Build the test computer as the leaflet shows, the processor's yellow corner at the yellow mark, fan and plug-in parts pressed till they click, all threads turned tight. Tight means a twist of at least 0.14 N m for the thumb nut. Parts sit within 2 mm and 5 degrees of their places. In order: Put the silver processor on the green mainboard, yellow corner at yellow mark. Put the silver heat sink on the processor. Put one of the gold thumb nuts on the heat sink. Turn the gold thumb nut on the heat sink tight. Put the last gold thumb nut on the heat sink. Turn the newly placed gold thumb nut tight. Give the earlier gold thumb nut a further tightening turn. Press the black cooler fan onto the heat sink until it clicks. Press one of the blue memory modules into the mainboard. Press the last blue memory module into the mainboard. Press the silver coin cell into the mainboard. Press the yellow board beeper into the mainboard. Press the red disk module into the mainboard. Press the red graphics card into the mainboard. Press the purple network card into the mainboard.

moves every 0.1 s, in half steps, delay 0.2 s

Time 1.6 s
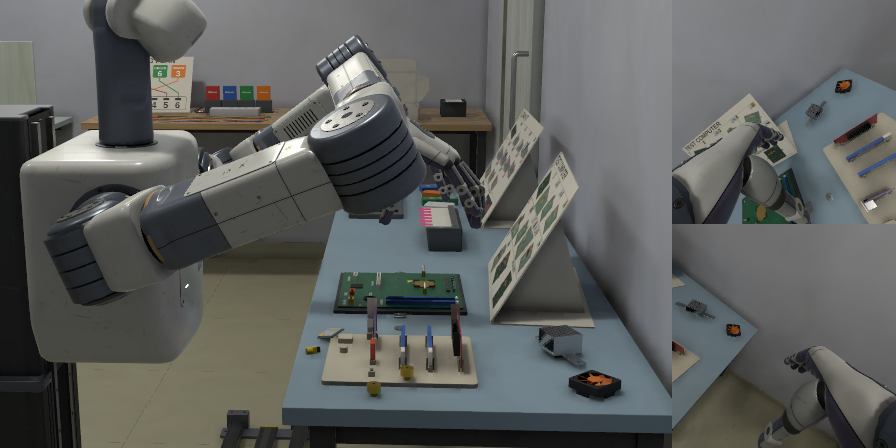C513 R532575592500600500600500496096t515488623i521606624m504606625r487607622l472604602e510541510 L534591706500600500400500504096t515512623i521394624m504394625r487393622l472396602e446589731

hold
R500498500 L500498500
R500490500e500490500 L500490500e500490500
R500478500e500478500 L500478500e500478500
R500464500e500464500 L500464500e500464500
R498456500e500456500 L500454500e500456500
R500446500e498448500 L500446500e500446502
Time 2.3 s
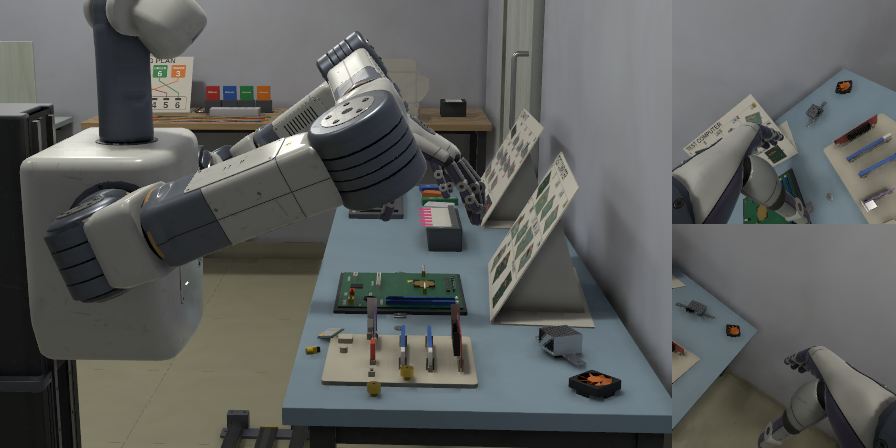C513 R532573592500600500600500496096t515488623i521606624m504606625r487607622l472604602e509539510 L534589706500600500400500504096t515512623i521394624m504394625r487393622l472396602e446587731

R500442500e498448500 L500444500e500444502
R500448500e498452500 L500448500e500450502
R500456500e500458500 L500456500e500456500
R500458500e500458500 L500458500e500458500
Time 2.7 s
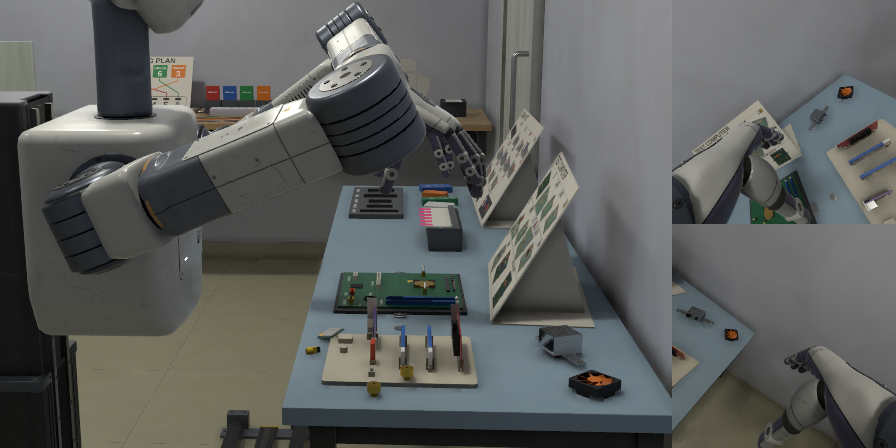C513 R532563592500600500600500496096t515488623i521606624m504606625r487607622l472604602e509530510 L534579706500600500400500504096t515512623i521394624m504394625r487393622l472396602e446577731

R500458500e500458500 L500458500e500458500
R500458500e500458500 L500458500e500458500
R500460500e500458500 L500458500e500460500
R500458500e502458500 L500458500e500458500
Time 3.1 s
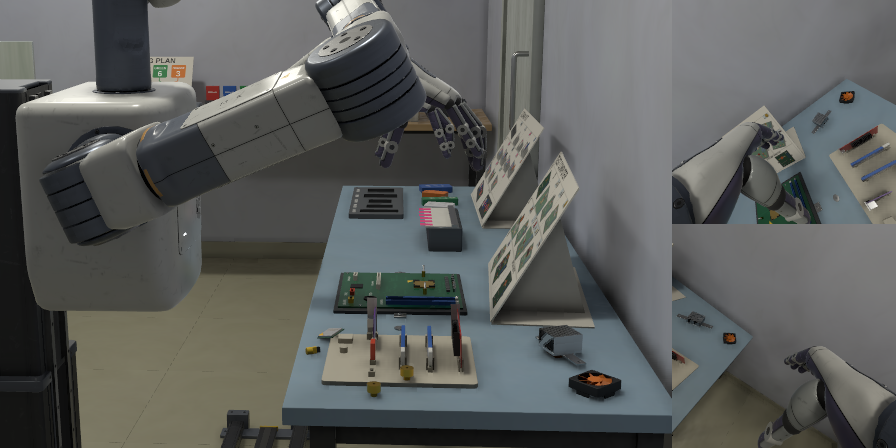C513 R532555592500600500600500496096t515488623i521606624m504606625r487607622l472604602e509521510 L534570706500600500400500504096t515512623i521394624m504394625r487393622l472396602e447569731

R500456500e500454500 L500456500e500456500
R500456500e500456500 L500456500e500456500
R500458500e500458500 L500458500e500458500
R500458500e502458500 L500460500e500458500
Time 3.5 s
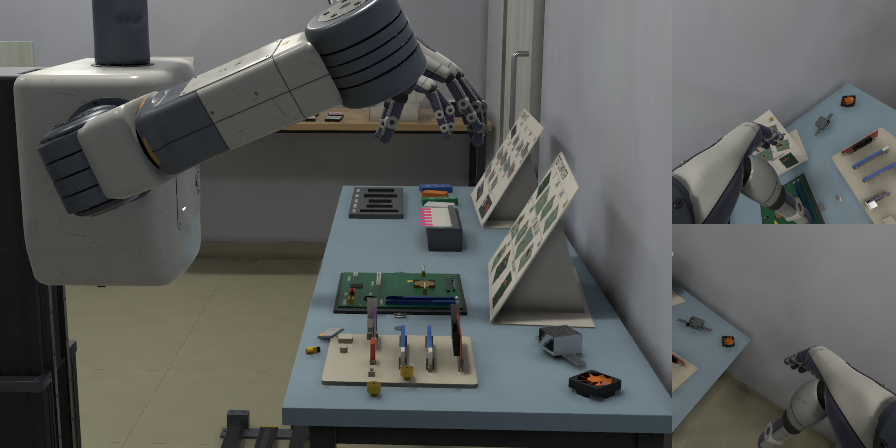C513 R532546592500600500600500496096t515488623i521606624m504606625r487607622l472604602e509513510 L534562706500600500400500504096t515512623i521394624m504394625r487393622l472396602e447560731

R500454500e500454500 L500454500e500454500
R500454500e500454500 L500454500e500454500
R500454500e500454500 L500452500e500454500
R500454500e500454500 L500454500e500454500
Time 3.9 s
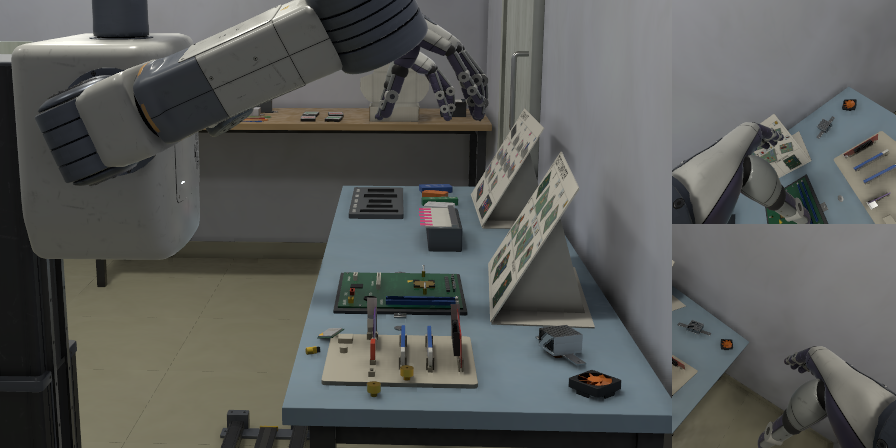C513 R532538592500600500600500496096t515488623i521606624m504606625r487607622l472604602e509504510 L534554706500600500400500504096t515512623i521394624m504394625r487393622l472396602e447552731

R500456500e500454500 L500456500e500456500
R500456500e500456500 L500458500e500456500
R500458500e500456500 L500458500e500458500
R500466500e502460500 L500464500e500464498
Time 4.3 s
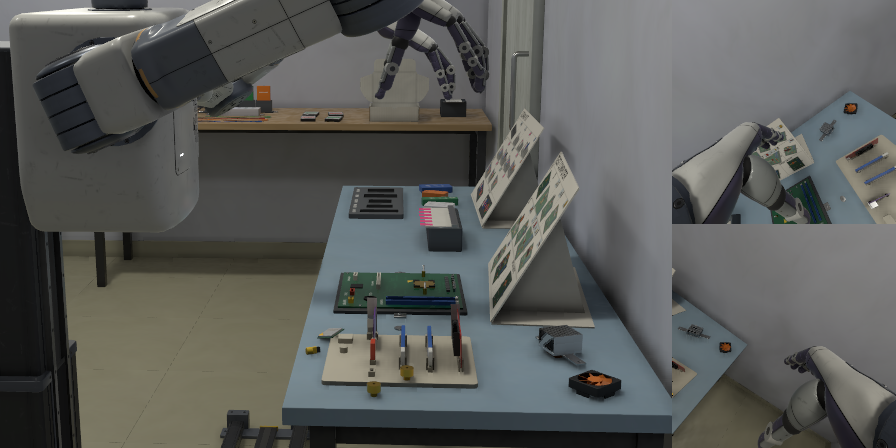C513 R532529592500600500600500496096t515488623i521606624m504606625r487607622l472604602e509496510 L534545706500600500400500504096t515512623i521394624m504394625r487393622l472396602e447543731

R500478500e502470500 L500476500e498476498
R500488500 L500490500
hold
hold
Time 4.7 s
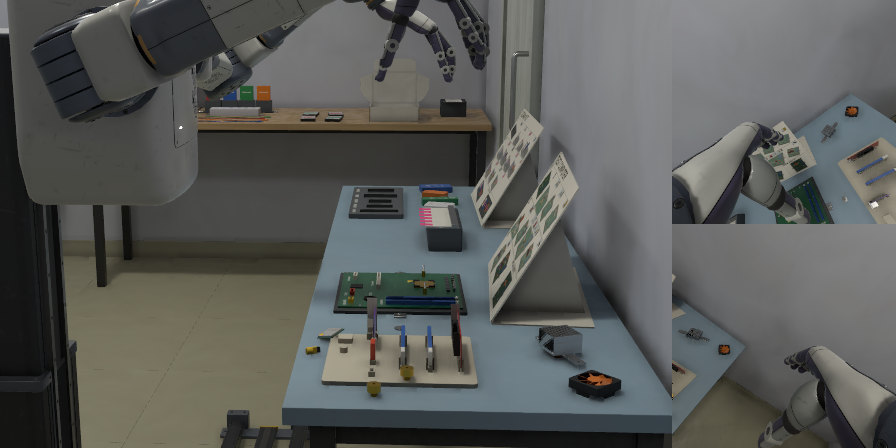C513 R532522592500600500600500496096t515488623i521606624m504606625r487607622l472604602e509488510 L534538706500600500400500504096t515512623i521394624m504394625r487393622l472396602e446536731

hold
R500500500
hold
R500500500 B500503498
B500512492
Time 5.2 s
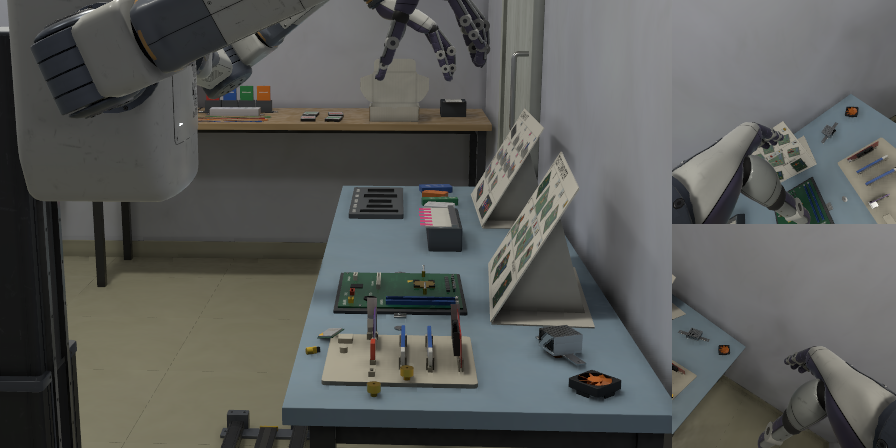C513 R532522592500600500600500496096t515488623i521606624m504606625r487607622l472604602e509488510 L534538706500600500400500504096t515512623i521394624m504394625r487393622l472396602e446536731

B500526482
B500541471
B500553463
B498560459
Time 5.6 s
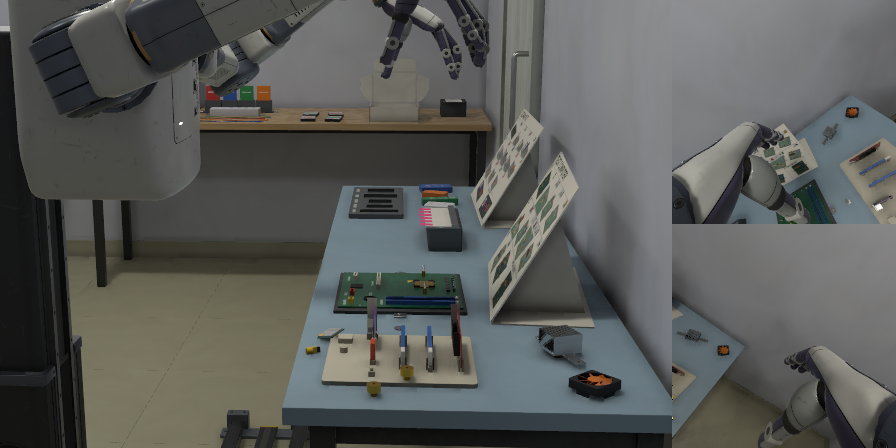C513 R532522593500600500600500493096t515488623i521606624m504606625r487607622l472604602e508488513 L538537707500600501400500508096t515512623i521394624m504394625r487393622l472396602e450536735

B496563457
B494560458
B493554461
B493545468
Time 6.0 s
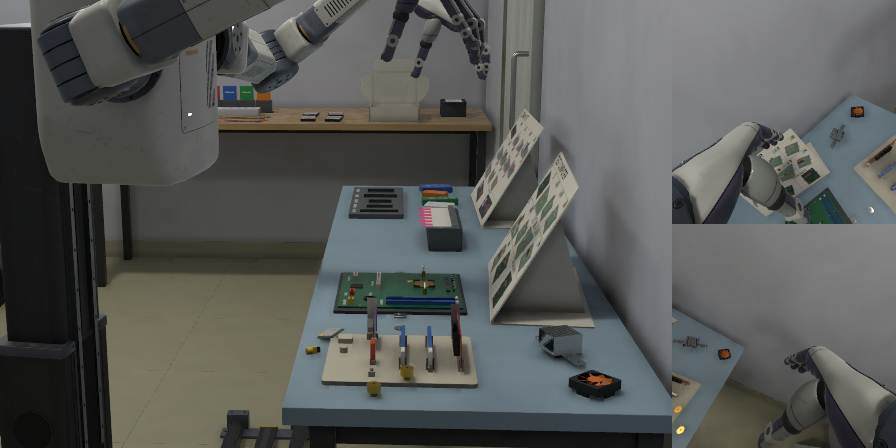C513 R533522607500600500598500481096t515488623i521606624m504606625r487607622l472604602e499488527 L552538719500600500402500519096t515512623i521394624m504394625r487393622l472396602e467535754

B494532477
B496517487
hold
hold
